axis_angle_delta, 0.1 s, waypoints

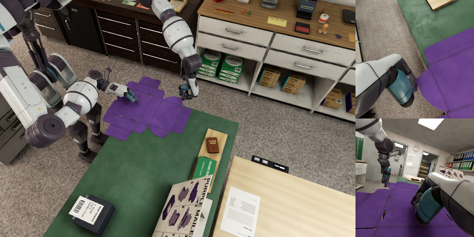R 501 32 865, 60 20 -78, 79 -32 52, 0, tips 30 55 100, 26 60 154, 9 54 93. L 736 182 831, -58 -16 -80, -80 -6 60, 0, tips 30 -54 100, 26 -60 154, 8 -55 93. Base. Camera 1019 -703 1879, -19 56 -81, 93 36 3

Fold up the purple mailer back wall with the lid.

right position: -0.2 -0.2 -1.7; rotation: 0.72 -0.68 0.12 2.3; thumb: 0.1 0.0 -0.1; index: 0.0 0.0 0.0; middle: -0.1 0.0 0.1
left position: 0.0 -2.9 0.9; rotation: -0.32 0.88 0.34 12.1; thumb: 0.0 0.0 0.0; index: 0.0 0.1 0.0; middle: 0.0 0.0 0.0
base: 0.0 0.0 0.0
